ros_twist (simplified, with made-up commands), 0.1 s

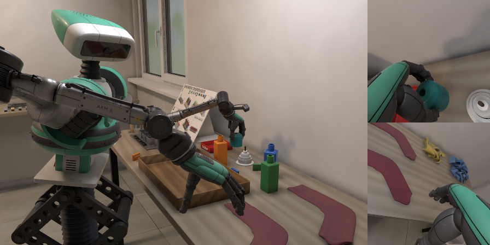R 385 -459 196, 0 0 -100, 100 0 0, 96, tips 15 -12 123, 21 106 124, 4 106 125, -13 107 122, -28 104 102. L 626 369 94, -1 1 -100, -66 -75 0, 52, tips 10 -14 124, 25 -79 125, 7 -82 125, -10 -43 56, -22 -41 51. Base. Camera 292 -1121 556, 6 97 -25, 100 -6 -2

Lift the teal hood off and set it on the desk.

right_twist: {linear: {x: 0.000, y: 0.000, z: 0.000}, angular: {x: 0.00, y: 0.00, z: 0.00}}
right_gripper: {position: 0.096}
right_thumb: {thumb_x: 0.000, thumb_y: 0.000, thumb_z: 0.000}
right_index: {index_x: 0.000, index_y: 0.000, index_z: 0.000}
right_middle: {middle_x: 0.000, middle_y: 0.000, middle_z: 0.000}
right_ring: {ring_x: 0.000, ring_y: 0.000, ring_z: 0.000}
right_little: {little_x: 0.000, little_y: 0.000, little_z: 0.000}
left_twist: {linear: {x: -0.020, y: 0.062, z: -0.112}, angular: {x: 0.01, y: 0.03, z: -0.53}}
left_gripper: {position: 0.037}
left_thumb: {thumb_x: 0.000, thumb_y: 0.000, thumb_z: 0.000}
left_index: {index_x: 0.000, index_y: 0.000, index_z: 0.000}
left_middle: {middle_x: 0.000, middle_y: 0.000, middle_z: 0.000}
left_ring: {ring_x: 0.000, ring_y: 0.000, ring_z: 0.000}
left_little: {little_x: 0.000, little_y: 0.000, little_z: 0.000}
cmd_vel: {linear: {x: 0.000, y: 0.000}, angular: {z: 0.00}}
